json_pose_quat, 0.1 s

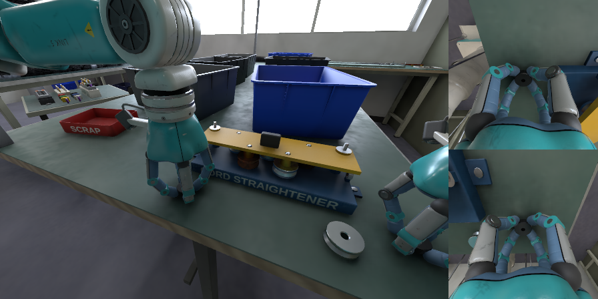R 349 -141 12, 0 1 -100, -74 -67 -1, 20, tips 0 -17 122, 17 0 122, 0 17 122, -17 0 122. L 321 167 11, -1 -1 -100, 72 70 -1, 20, tips 0 17 122, 17 0 122, 0 -17 122, -17 0 122. Base. Head 22 32. Camera 161 33 212, 78 31 -54, 37 -93 0
{"right": {"position": [0.349, -0.141, 0.012], "rotation": [0.004, -0.915, 0.404, 0.002], "gripper": 0.020, "thumb": [0.000, -0.017, 0.122], "index": [0.017, 0.000, 0.122], "middle": [0.000, 0.017, 0.122], "ring": [-0.017, 0.000, 0.122]}, "left": {"position": [0.321, 0.167, 0.011], "rotation": [0.002, -0.390, -0.921, 0.007], "gripper": 0.020, "thumb": [0.000, 0.017, 0.122], "index": [0.017, 0.000, 0.122], "middle": [0.000, -0.017, 0.122], "ring": [-0.017, 0.000, 0.122]}, "base": [0.000, 0.000, 0.000], "head": [0.378, 0.566]}

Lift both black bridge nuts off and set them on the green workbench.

{"right": {"position": [0.349, -0.141, 0.011], "gripper": 0.018, "thumb": [0.000, -0.018, 0.122]}, "left": {"position": [0.321, 0.167, 0.010], "rotation": [0.003, -0.390, -0.921, 0.008], "gripper": 0.016}}
